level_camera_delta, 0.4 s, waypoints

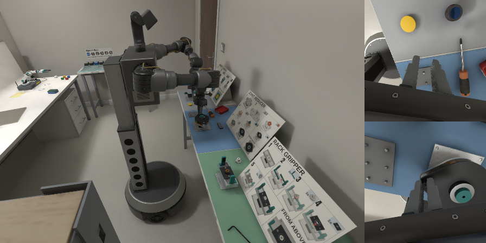R 109 730 1237, 0 100 0, 58 0 -82, 8. L 82 702 1460, 0 100 0, 97 0 -26, 22. Base. Camera 818, -2 55 84, 100 4 0

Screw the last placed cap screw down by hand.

R501500499500499500515 L500500500 B500500500
